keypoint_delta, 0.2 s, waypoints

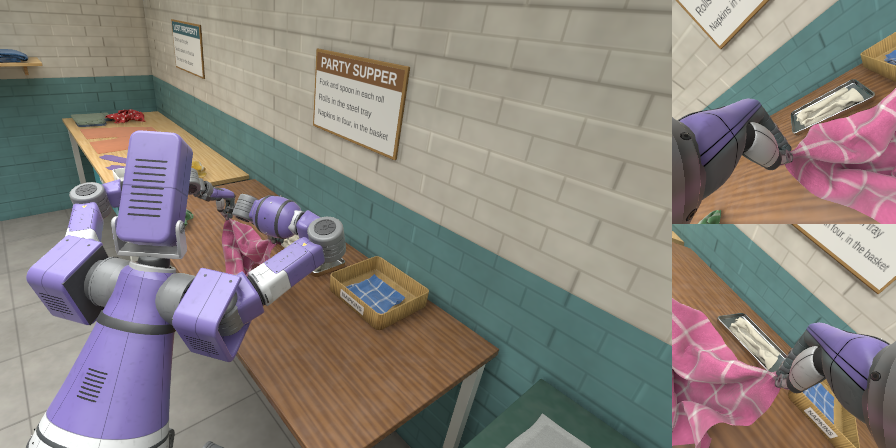R -158 711 1225, 12 98 17, 54 -21 82, 0, tips 13 36 125, 18 48 125, 4 48 125, -13 47 122. L -346 711 1368, 12 98 16, -64 20 -74, 0, tips 14 -37 124, 17 -50 125, 5 -48 124, -12 -47 122. Base. Camera 937, 3 46 89, 100 -7 0

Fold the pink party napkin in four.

R508473517502499507499498508t505525490i502486495m500494496r500500500 L487474508501498509499497510t504478491i502514494m500505497r500499500 B500500500
